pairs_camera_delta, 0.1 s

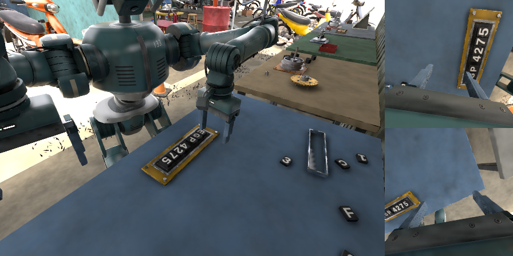R -246 74 322, -2 81 59, -79 35 -50, 110. L 62 11 569, -3 80 60, -71 -44 55, 76. Base. Camera 468, 3 -81 -59

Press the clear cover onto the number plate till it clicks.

R: position x=+0 y=+0 z=+0 | L: position x=+56 y=+3 z=+0 rotation rx=-0.3 ry=-1.8 rz=-1.8 | base forward=+0 left=+0 turn_left=+0.0
